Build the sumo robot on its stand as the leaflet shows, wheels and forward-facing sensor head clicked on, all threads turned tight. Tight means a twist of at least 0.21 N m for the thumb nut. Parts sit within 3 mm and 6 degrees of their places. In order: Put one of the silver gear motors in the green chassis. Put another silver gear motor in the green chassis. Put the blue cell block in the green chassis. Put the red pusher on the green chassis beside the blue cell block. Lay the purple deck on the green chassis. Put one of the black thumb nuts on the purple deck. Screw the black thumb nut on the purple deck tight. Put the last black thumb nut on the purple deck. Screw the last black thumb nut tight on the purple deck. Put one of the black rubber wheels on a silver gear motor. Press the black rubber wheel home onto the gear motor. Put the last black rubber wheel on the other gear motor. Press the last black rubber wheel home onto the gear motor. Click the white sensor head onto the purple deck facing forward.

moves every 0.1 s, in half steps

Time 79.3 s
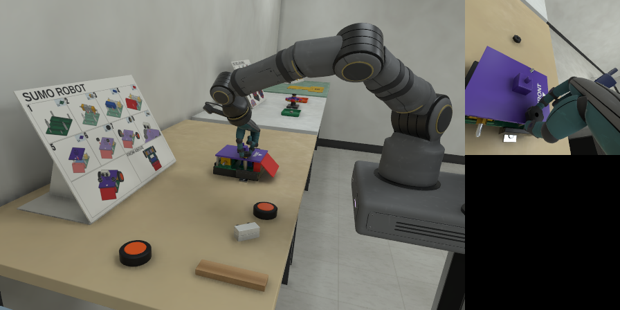C518 R517574477499600500578500562011t516522604i516554605m505538553e562503418

R498500495499524497500
hold
hold
hold
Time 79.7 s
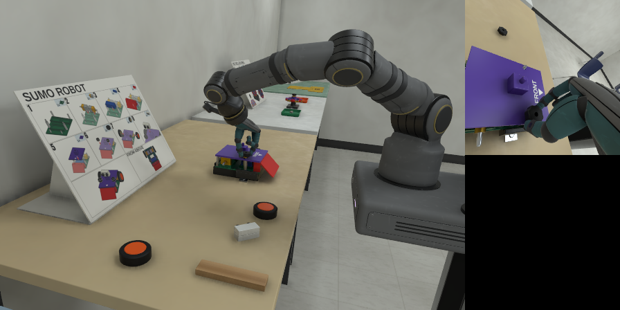C518 R517574476500600500585500553011t517522604i516554605m505538553e560505420

hold
Rt502517495i500481493
R498496499500492500500t500505499i499495499
R495492502500452500500t500499500i500501500
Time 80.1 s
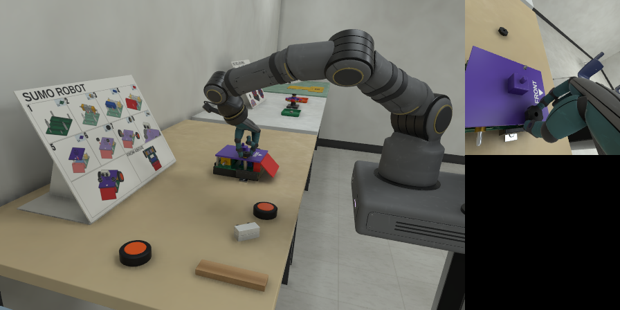C518 R517574476500600500583500555012t517522604i516556605m505538553e560505420

R492486505500406500500t500499500i501501500
R494482504500370500500t500498500i501501500
R497484503500354500500t500497500i501500500
R500490500501348498500t499494500i500503500m500500502
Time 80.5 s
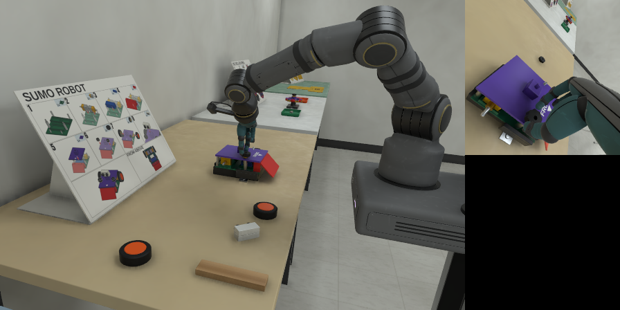C518 R516571477499600500530501596016t517520604i517558606m505538553e570495414

R501496498501348498500t498495500i498504500m500500505
R503500499501348498500t497497500i497504499m500498506
R501502498500354500500t497499500m500499506
R501502498499382502500i498501500m500500505
